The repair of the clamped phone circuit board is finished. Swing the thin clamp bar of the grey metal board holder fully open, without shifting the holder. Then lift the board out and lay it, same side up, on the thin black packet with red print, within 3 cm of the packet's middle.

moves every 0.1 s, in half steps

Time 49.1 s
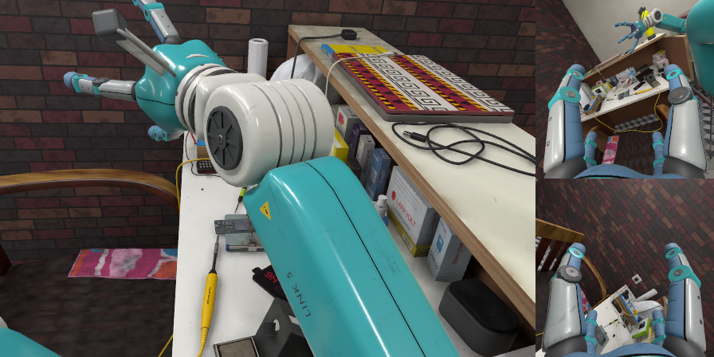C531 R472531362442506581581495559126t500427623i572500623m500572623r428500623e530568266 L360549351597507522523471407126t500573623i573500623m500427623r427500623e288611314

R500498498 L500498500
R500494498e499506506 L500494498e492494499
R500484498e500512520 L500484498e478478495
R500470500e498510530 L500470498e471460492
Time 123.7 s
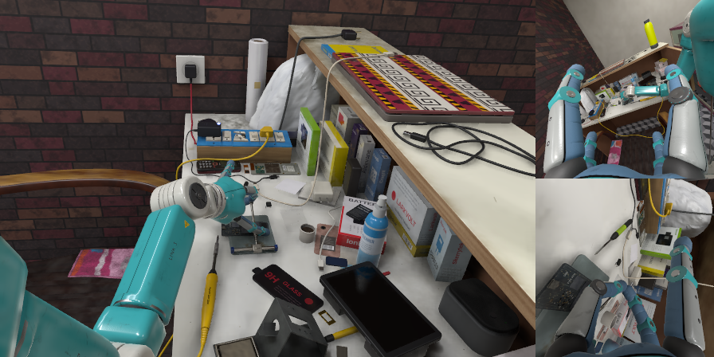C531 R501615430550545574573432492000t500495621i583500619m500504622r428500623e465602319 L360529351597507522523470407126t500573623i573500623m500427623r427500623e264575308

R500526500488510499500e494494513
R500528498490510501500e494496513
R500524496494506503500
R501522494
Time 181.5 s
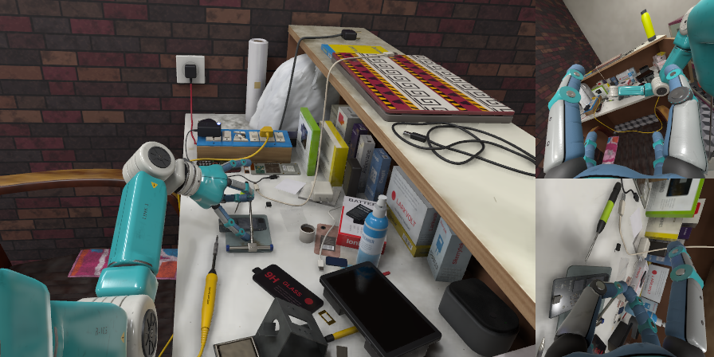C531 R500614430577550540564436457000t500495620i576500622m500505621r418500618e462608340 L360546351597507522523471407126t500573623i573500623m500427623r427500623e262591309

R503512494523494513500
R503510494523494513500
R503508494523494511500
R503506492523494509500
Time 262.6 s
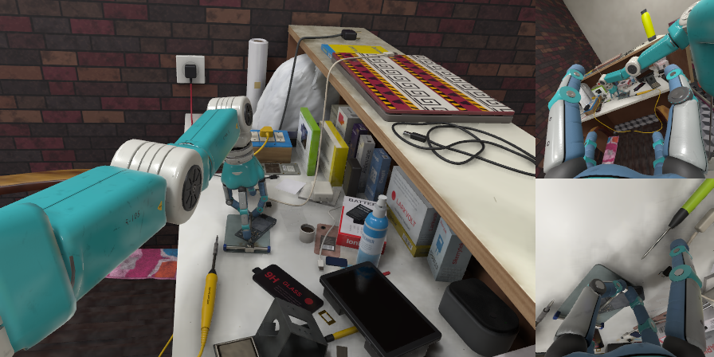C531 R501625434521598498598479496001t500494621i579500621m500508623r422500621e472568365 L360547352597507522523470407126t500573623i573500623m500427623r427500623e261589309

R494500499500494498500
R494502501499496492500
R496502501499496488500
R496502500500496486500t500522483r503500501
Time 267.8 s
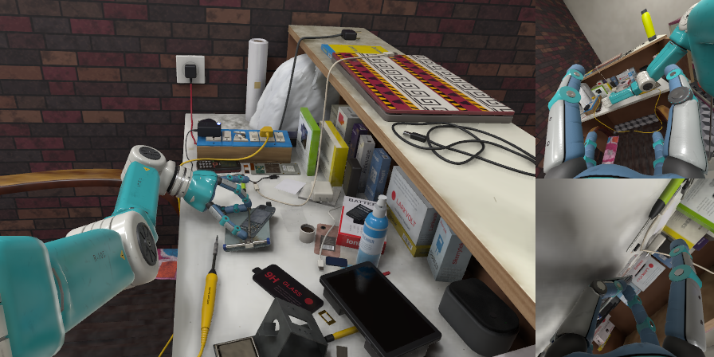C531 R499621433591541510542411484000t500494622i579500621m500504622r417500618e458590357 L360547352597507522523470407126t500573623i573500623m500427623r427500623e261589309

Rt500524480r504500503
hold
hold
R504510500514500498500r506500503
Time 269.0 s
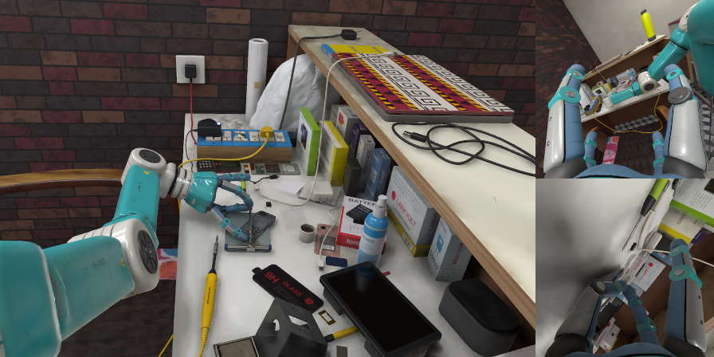C531 R499621433591540513542412476000t500495621i579500621m500505623r416500617e459592355 L360546351597507522523471407126t500573623i573500623m500427623r427500623e261589309

R500530500524502499500
R500534500524502499500
R500536500524502501500
hold
hold
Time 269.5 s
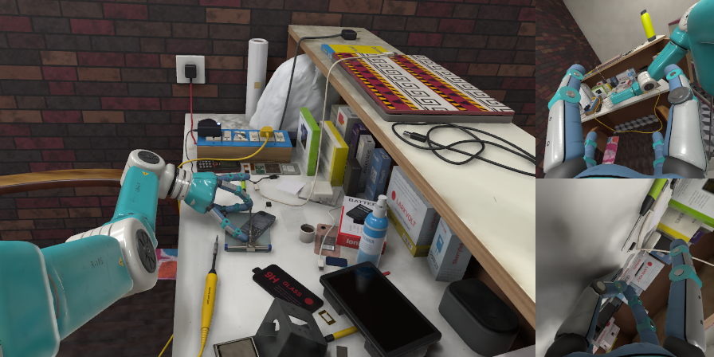C531 R499621433591538513541412476000t500495621i579500621m500505623r416500617e459591355 L360546351597507522523471407126t500573623i573500623m500427623r427500623e261589309

hold
R500536500528502501500
hold
R500536500528502499500
R502538500528504499500
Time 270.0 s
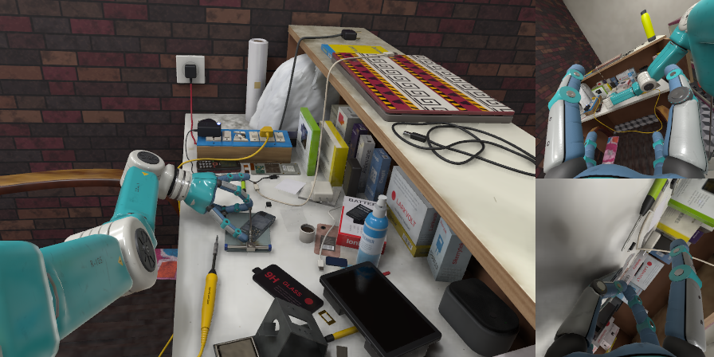C531 R499621433592537513540411476000t500493623i579500621m500502621r416500617e459591356 L360546351597507522523471407126t500573623i573500623m500427623r427500623e261589309

R502538500530504500500
Rt500528477m500476474r506500503
R502538502530502502500
R504540502532502502500
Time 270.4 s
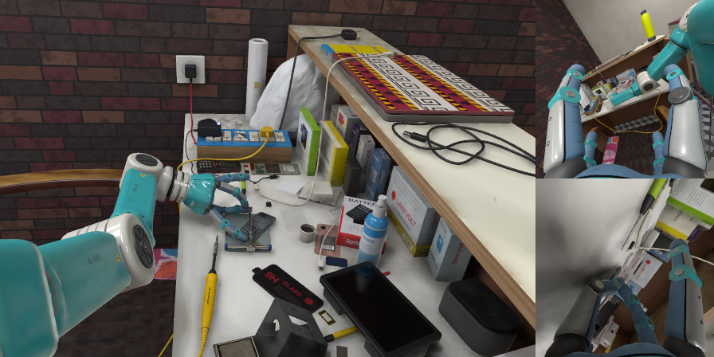C531 R499621433593535513537410475000t500490624i579500621m500496617r417500618e458590356 L360546351597507522523471407126t500573623i573500623m500427623r427500623e261589309

Rr505500503
R504542500532502504500r505500503
hold
hold
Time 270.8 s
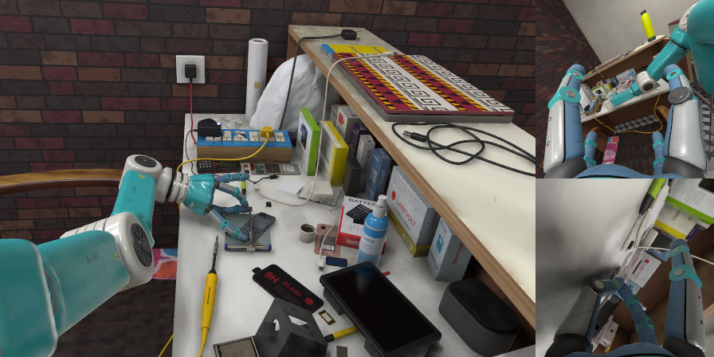C531 R499621433593533513536410475000t500490624i579500621m500496617r417500617e458590356 L360546351597507522523471407126t500573623i573500623m500427623r427500623e261589309

R504540500534502502500m500477474
R504538500534504500500t500528477
R504538500534504500500m500478474
R502538500536504500500t500528477
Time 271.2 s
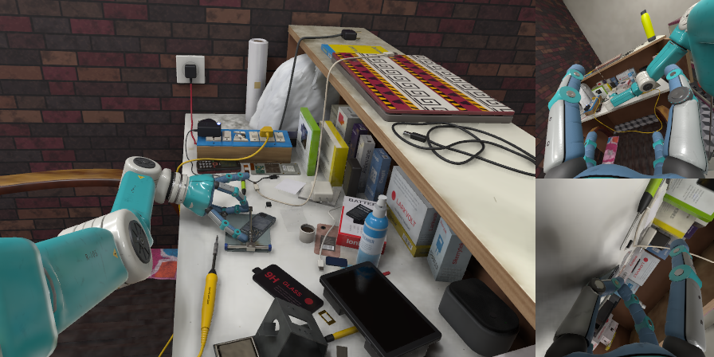C531 R499620433594531513533409473000t500489624i579500621m500496617r417500617e457590357 L360546351597507522523471407126t500573623i573500623m500427623r427500623e261589309

R502538500536504500500t500527477m500479475r506500503
R502538502536504500500
R502538502536504500500
R502536500536504500500m500480477r505500503
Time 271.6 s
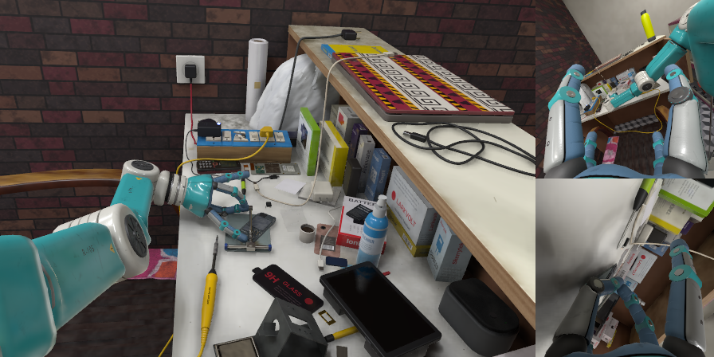C531 R499620433596526512529409470000t500489623i579500621m500495616r416500617e456588358 L360546350597507522523471407126t500573623i573500623m500427623r427500623e261589309

R502536500536504500500m500481477
R502536500536504500500t500527478
R502536500536504500500
R502536500536504502500m500481478
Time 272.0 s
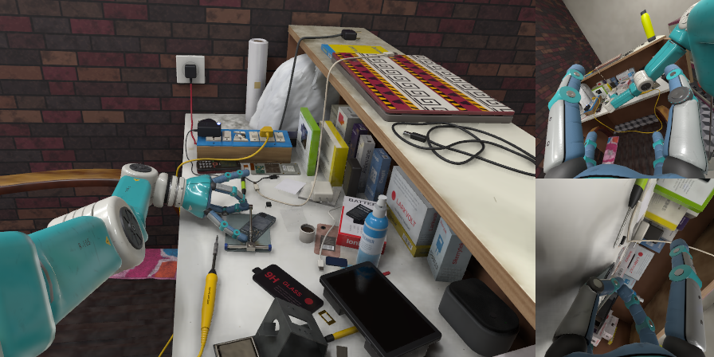C531 R499619433597522511524409467000t500489623i579500621m500496615r416500617e454586359 L360546350597507522523471407126t500573623i573500623m500427623r427500623e261589309

R502536500536504504500r506500503
R502536500t500526479
hold
Rm500481478r505500503
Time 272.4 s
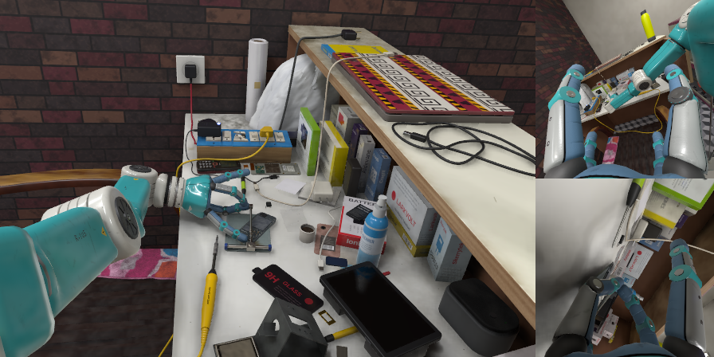C531 R499619433597520511523409466000t500489623i579500621m500496615r416500617e453584360 L360546350597507522523471407126t500573623i573500623m500427623r427500623e261589309

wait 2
Rm500482479
Rt500526479r506500503
Rm500484482
hold
Rm500486485r505500503
hold
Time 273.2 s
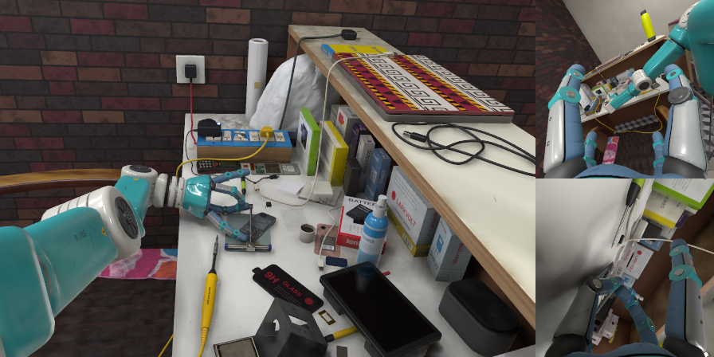C531 R499619433597520511523409466000t500489623i579500621m500493610r416500617e453584360 L360546350597507522523471407126t500573623i573500623m500427623r427500623e261589309

Rm500487487
Rm500489489r506500503
Rt500525480m500491492
Rr506500503
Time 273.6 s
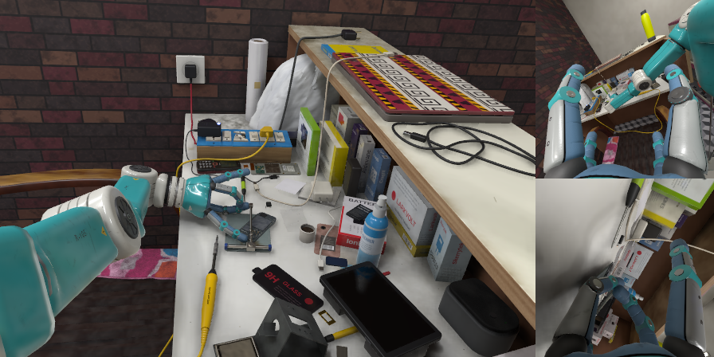C531 R499619433597520511523409465000t500490622i579500621m500490607r416500617e453584360 L360546350597507522523471407126t500573623i573500623m500427623r427500623e261589309

Rt500524481r505500503
hold
R500536500533502508500
R500536500535502508500
R500536498537502509500r506500503
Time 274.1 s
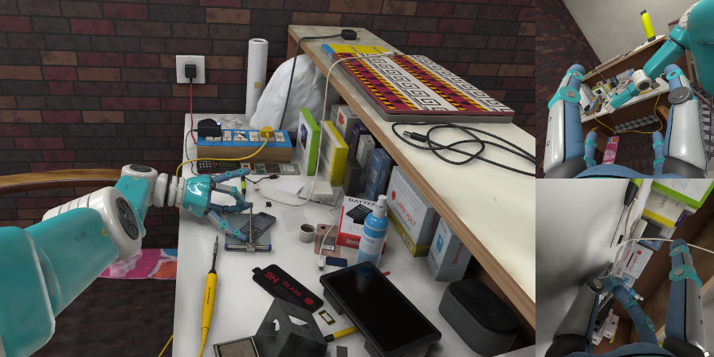C531 R499619433597520511523409464000t500490622i579500621m500490607r416500617e453584360 L360546350597507522523471407126t500573623i573500623m500427623r427500623e261589309

R500536498537502511500m500492493
R500536500537504511500
R500536500537504511500r505500503
R500534500537502511500t500523482i499500500m500492494
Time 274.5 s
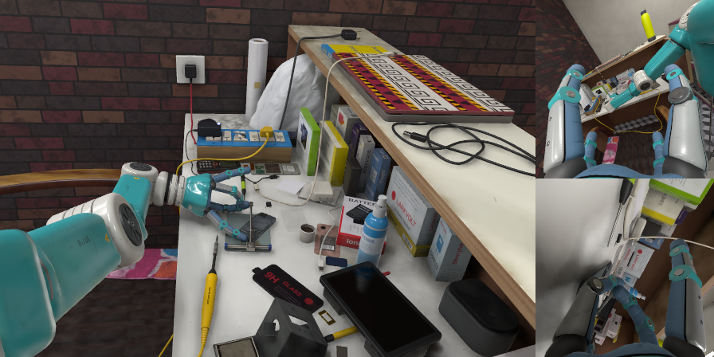C531 R499618433597521510524411461000t500490621i579500621m500490606r417500618e454585359 L360546350597507522523471407126t500573623i573500623m500427623r427500623e261589309

R500534500535502510500t500518488i496500502m500498500r506500503
R500534500535504510500t500512493i494500503m500504506
R500534500535504510500t500506497i494500503m500511510r506500503
R502534500535502510500t500511494i498500501m500506506r505500503
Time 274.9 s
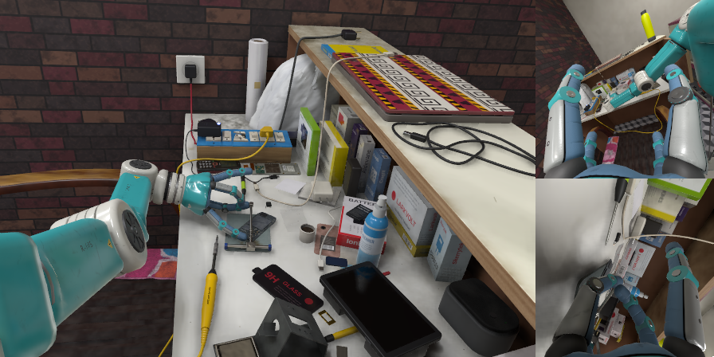C531 R499618432597523509525413458000t500486624i574500623m500494612r421500619e455587358 L360546351597507522523471407126t500573623i573500623m500427623r427500623e261589309

R502534502t500522484i502500498m500493494r502500502
R502534502531502508500t500530477m500481481r502500502
R502536502531502508500t500528478i502500499m500483482r504500502
R502536502m500485485
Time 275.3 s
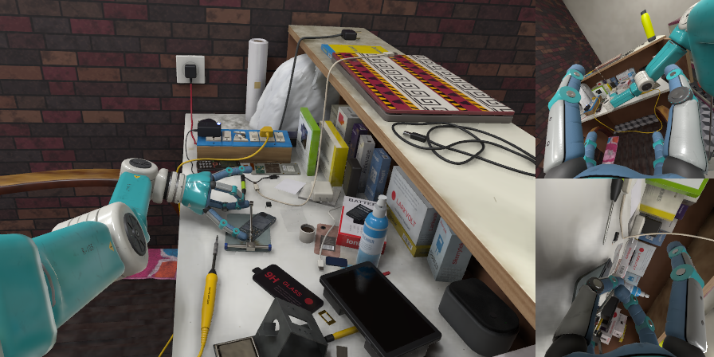C531 R499617432597523509525414456000t500489623i576500622m500492609r421500620e455588358 L360546350597507522523471407126t500573623i573500623m500427623r427500623e261589309

Rm500487488
Ri499500500m500488489
Rt500526479m500489490
Rm500490491
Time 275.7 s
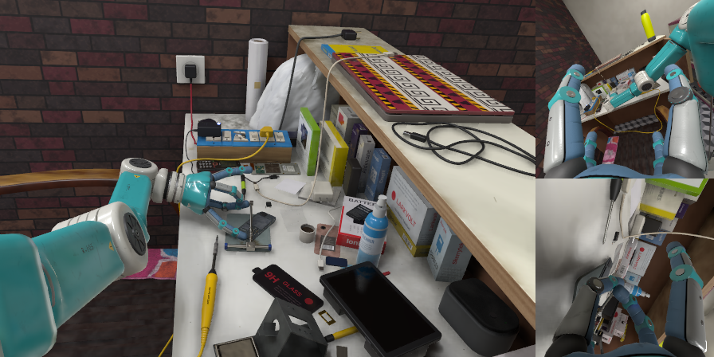C531 R499617432597524509525414455000t500490622i575500622m500490607r423500621e455588358 L360546350597507522523471407126t500573623i573500623m500427623r427500623e261589309

Rt500525480i501500499m500492493r501500501
Rt500517489i509500496m500501503r494500497
R506538503t500505498i514500492m500514511r486500492
Rt500499501i516500490m500521513r482500489
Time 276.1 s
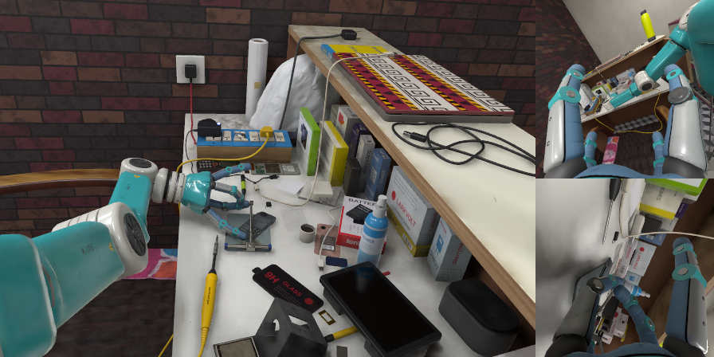C531 R499617432597524509525414455000t500488623i584500617m500493611r423500621e455588358 L360546350597507522523471407126t500573623i573500623m500427623r427500623e261589309

Ri512500491m500520513r481500487
R506538503t500503499i510500493m500514509r479500485
Rt500513495i505500496r477500482
Ri503500497m500502502r476500480
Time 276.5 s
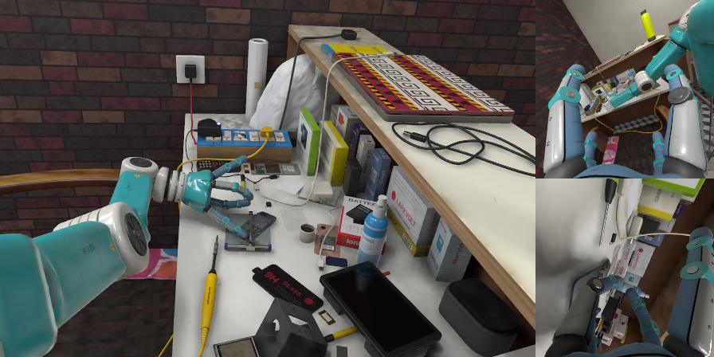C531 R499617433597523510525415454008t500490623i595500609m500511623r420500621e456588358 L360546351597507522523471407126t500573623i573500623m500427623r427500623e261589309

Rt500503499i501500499r475500479
Rt500499501r474500477
Rm500499500r473500476
Rr472500475
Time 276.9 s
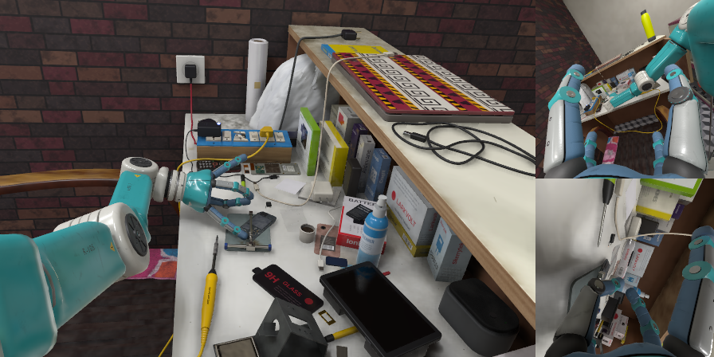C531 R499617433597523511525415453007t500490623i596500608m500511623r419500620e456588358 L360546351597507522523471407126t500573623i573500623m500427623r427500623e261589309

Rr472500473
hold
Rr470500471
Rr469500468
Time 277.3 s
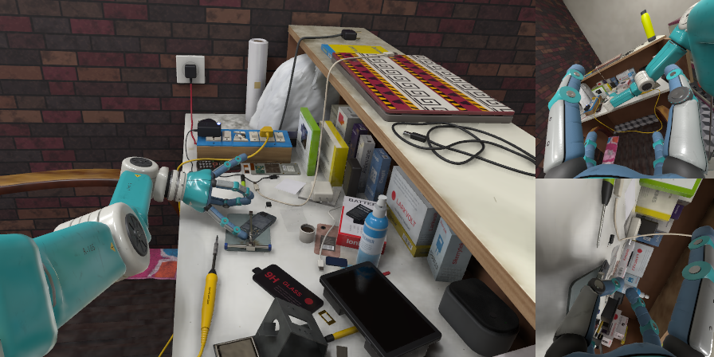C531 R499616433597523511525415453007t500490623i596500608m500510623r418500619e456588358 L360546351597507522523471407126t500573623i573500623m500427623r427500623e261589309

hold
Rt500497500m500503501r468500465
R501540494513500512500r467500464
R501532494504498515500r466500462
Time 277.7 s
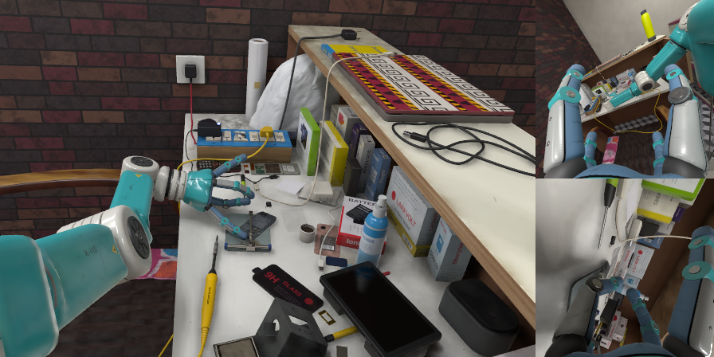C531 R499617434596525512528415456011t500487623i596500608m500512623r416500618e456589357 L360547351597507522523471407126t500573623i573500623m500427623r427500623e261589309

R501524492498498514500m500501500r466500460
R499514490494498513500r467500460
R497504492492496513500r474500464
R499494494491496511500r482500470
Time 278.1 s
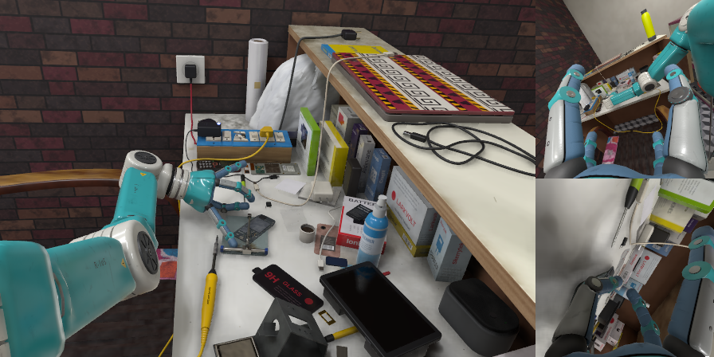C531 R499618433593534512536413467012t500487623i596500608m500513623r395500599e459592355 L360547352597507522523470407126t500573623i573500623m500427623r427500623e261589309

R500486498490496517500r485500472
R504492499487494527500r494500492
R506498499484494530500r503500504
R504500500484494532500r506500507
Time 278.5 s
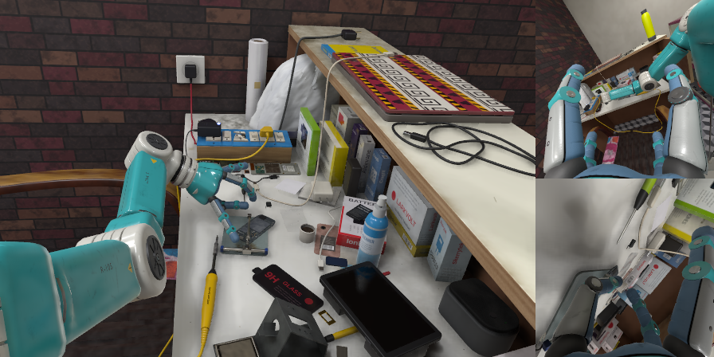C531 R500618433584553511554418479012t500487623i596500608m500513623r397500601e461592354 L360546352597507522523471407126t500573623i573500623m500427623r427500623e261589309

R502498500484494532500r507500507
R504500500484494532500r506500507
R504500500482494532500
R504500500482492532500
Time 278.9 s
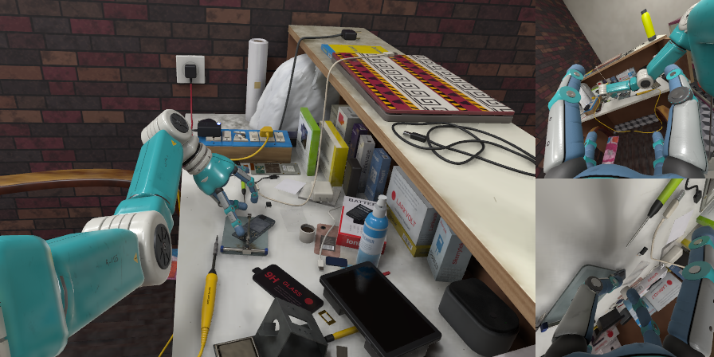C531 R500619433568573507573432493012t500487623i596500608m500513623r403500608e463588357 L360547352597507522523470407126t500573623i573500623m500427623r427500623e261589309

R506500499488494533500
R506502499494498532500r499500499
R506504499496500532500
R506504499496500534500
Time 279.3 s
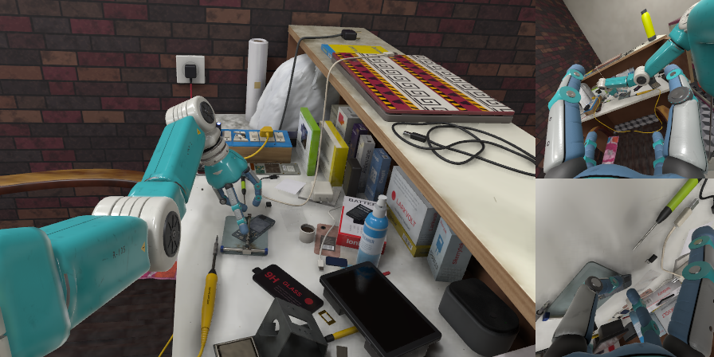C531 R501620433549587504587452497012t500487623i596500608m500513623r405500610e466583360 L360547352597507522523470407126t500573623i573500623m500427623r427500623e261589309

R506504499496500534500
R506504501496500534500
R506504501498500534500
R506504499498500532500
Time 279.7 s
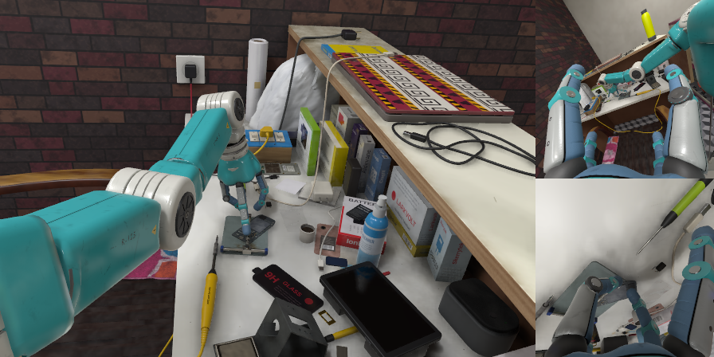C531 R501622434525597501597475499012t500487623i596500608m500513623r405500609e470575362 L360547352597507522523470407126t500573623i573500623m500427623r427500623e261589309

R504502499497500522500
hold
hold
hold
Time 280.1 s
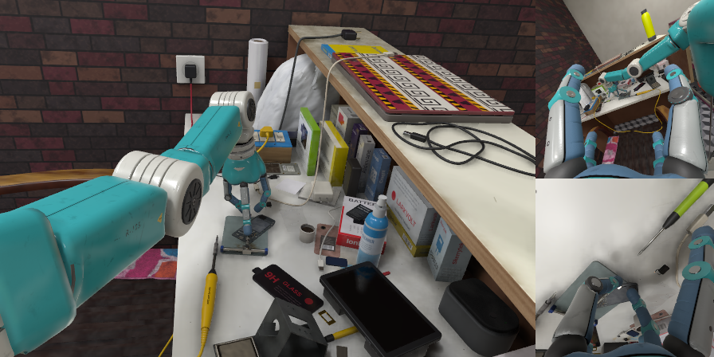C531 R501622434518598500598482499012t500487623i596500608m500513623r405500609e472570364 L360547352597507522523470407126t500573623i573500623m500427623r427500623e261589309

R497498490502506500500
R494500483502514500500
R496504485
R499504494
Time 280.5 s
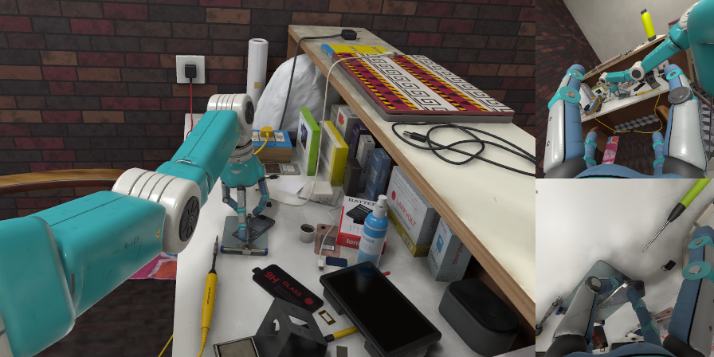C531 R500623431518598500598482493012t500487623i596500608m500513623r405500609e472576362 L360547352597507522523470407126t500573623i573500623m500427623r427500623e261589309

R500506498
R500506498
R500502498
hold
hold
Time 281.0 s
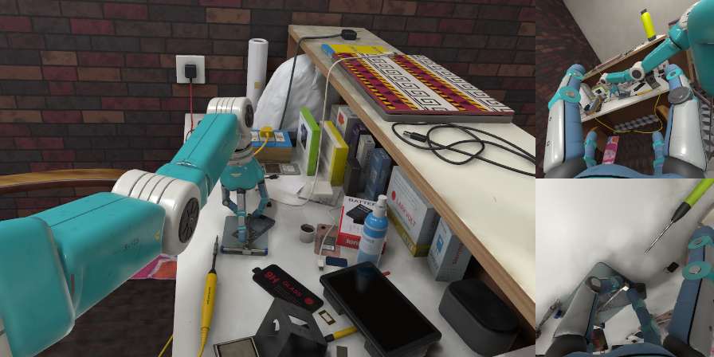C531 R500624431518598500598482493012t500487623i596500608m500513623r405500609e472576362 L360547352597507522523470407126t500573623i573500623m500427623r427500623e261589309

R500500500498502500500t500505500m500495500r499500499
R500502498
R502502498t500505500m500495500
R500504498t500505500m500500499
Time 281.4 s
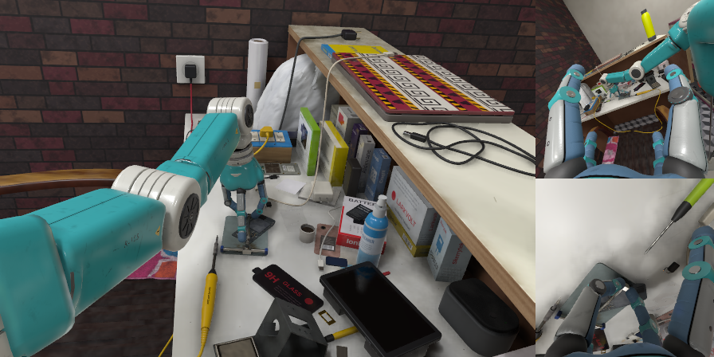C531 R500624432518598499598482492005t500492623i596500608m500511624r405500610e472575362 L360547352597507522523470407126t500573623i573500623m500427623r427500623e261589309

Rt500510494i498500502m500483490r500500499
Rt500519485i496500503m500469476r502500502
Rt500525478i495500504m500461463r504500504
Ri495500504m500462464r505500504
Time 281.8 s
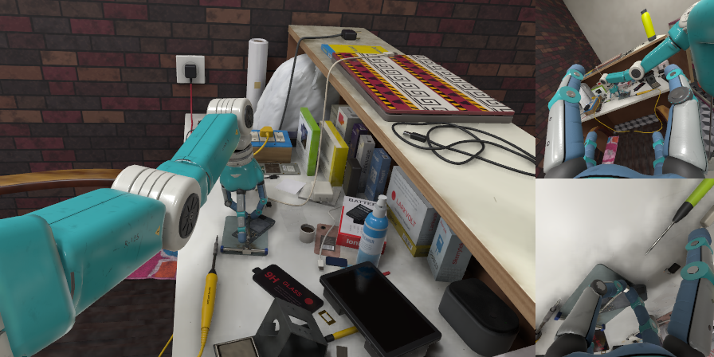C531 R500625432518598499598482492001t500494621i593500611m500509623r408500612e472575362 L360547352597507522523470407126t500573623i573500623m500427623r427500623e261589309

Rt500523481i495500504r506500504
Ri495500504r505500504
Ri494500504r505500503
Ri494500504r505500503
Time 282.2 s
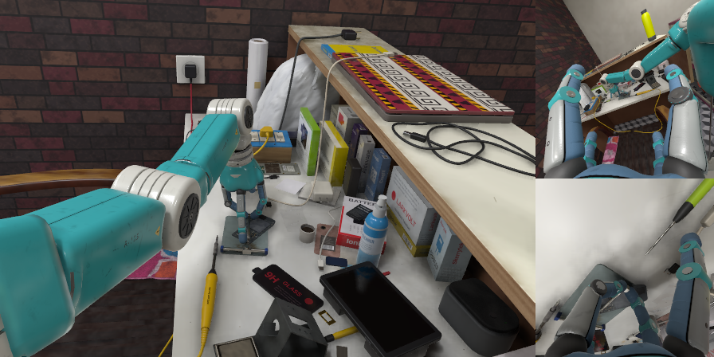C531 R500625432518598499598482492001t500495621i587500615m500509623r414500617e472575362 L360547352597507522523470407126t500573623i573500623m500427623r427500623e261589309

Ri494500504r503500502
Ri494500503r504500502
Ri494500503r504500502
hold
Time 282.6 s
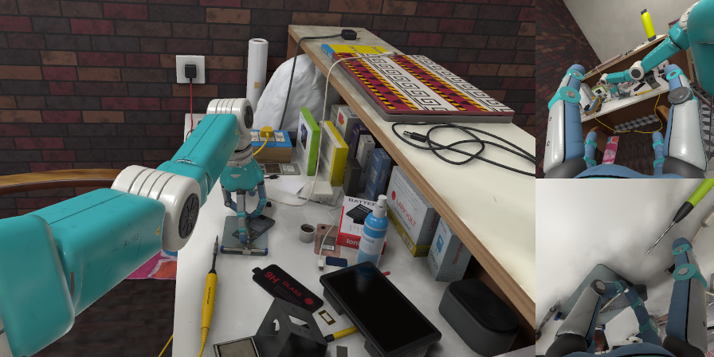C531 R500625432518598499598482492001t500495621i579500620m500509623r420500620e472575362 L360547352597507522523470407126t500573623i573500623m500427623r427500623e261589309

Ri495500502r503500501
hold
Rr503500501
R502500500498498500500r503500502
R502500502498494498500
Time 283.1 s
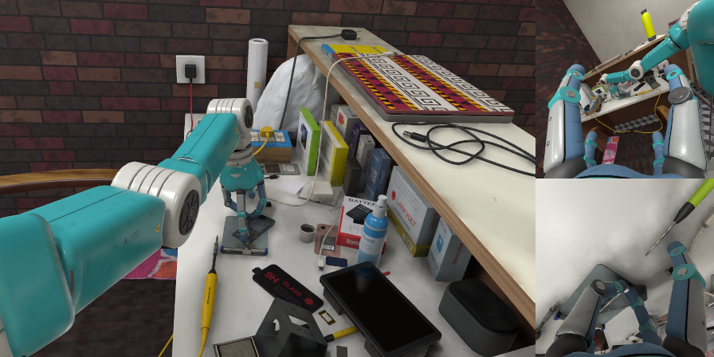C531 R500625432519598498598481493001t500495621i575500621m500509623r422500621e472574363 L360547351597507522523470407126t500573623i573500623m500427623r427500623e261589309

R501500504500492498500
R501500504500492498500
R501500504500492498500t500522482r501500500
R501500506500490498500
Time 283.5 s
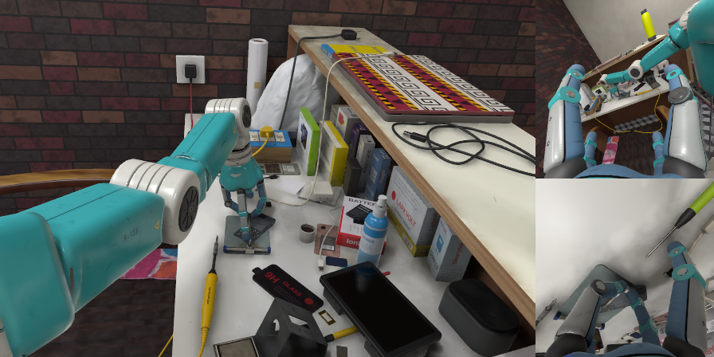C531 R500625432520598499598480499001t500495621i575500621m500509623r422500621e471573363 L360547351597507522523470407126t500573623i573500623m500427623r427500623e261589309

R501500506500490498500
R501500506500492496500t500522483r503500501
R500500504499494492500
R498502502499496488500
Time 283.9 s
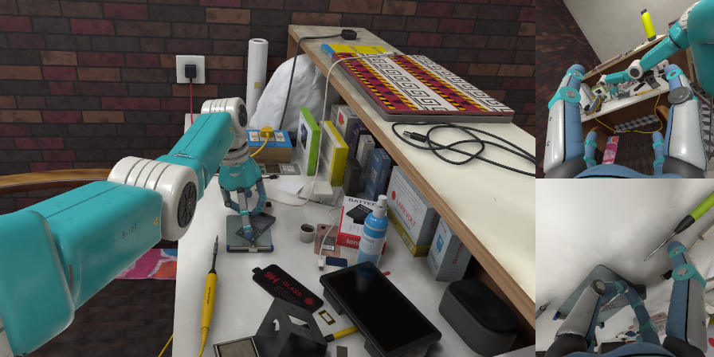C531 R500625433525597499597475504001t500495621i575500621m500510623r423500621e471572363 L360547351597507522523470407126t500573623i573500623m500427623r427500623e261589309

R498502502500496486500
R498504502500496486500
R498504502502498486500
R496504500502498486500t500520484m500462462
